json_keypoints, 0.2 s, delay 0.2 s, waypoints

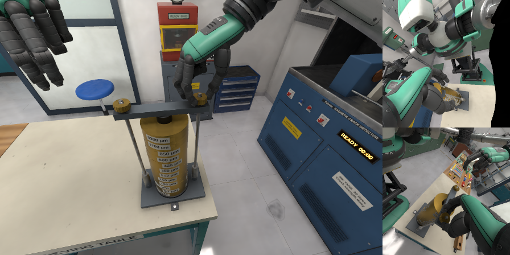R 404 -91 1140, 0 0 -100, -5 100 0, 20, tips 12 32 124, 25 65 125, 7 69 125, -10 43 56, -22 42 51. L 404 160 1205, 0 -1 -100, 83 56 0, 48, tips 15 -15 124, 23 -79 125, 6 -78 125, -10 -40 66, -21 -39 59. Base. Camera 135 -16 1311, 72 -15 -68, -18 -98 2
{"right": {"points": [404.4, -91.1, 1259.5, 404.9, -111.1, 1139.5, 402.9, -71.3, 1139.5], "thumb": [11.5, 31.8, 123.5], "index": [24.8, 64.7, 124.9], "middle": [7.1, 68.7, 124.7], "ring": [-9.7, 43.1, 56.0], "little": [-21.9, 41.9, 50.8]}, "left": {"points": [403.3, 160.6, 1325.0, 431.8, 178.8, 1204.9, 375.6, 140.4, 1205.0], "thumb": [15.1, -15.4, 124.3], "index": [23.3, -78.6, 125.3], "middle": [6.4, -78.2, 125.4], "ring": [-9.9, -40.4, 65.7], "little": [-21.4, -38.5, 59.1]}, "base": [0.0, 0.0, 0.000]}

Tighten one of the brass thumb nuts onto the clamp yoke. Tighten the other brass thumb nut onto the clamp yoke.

{"right": {"points": [406.0, -91.4, 1259.2, 406.5, -113.9, 1139.2, 404.8, -69.2, 1139.2], "thumb": [11.0, 28.6, 123.7], "index": [24.6, 67.8, 124.9], "middle": [7.2, 70.0, 124.9], "ring": [-9.9, 43.0, 55.9], "little": [-21.6, 41.9, 50.7]}, "left": {"points": [404.6, 160.7, 1324.7, 432.1, 179.2, 1204.4, 376.1, 140.0, 1205.0], "thumb": [15.1, -15.5, 124.0], "index": [23.3, -79.1, 125.3], "middle": [6.4, -79.1, 125.4], "ring": [-10.0, -40.7, 65.4], "little": [-21.1, -38.5, 59.2]}, "base": [-0.1, -0.3, 0.000]}
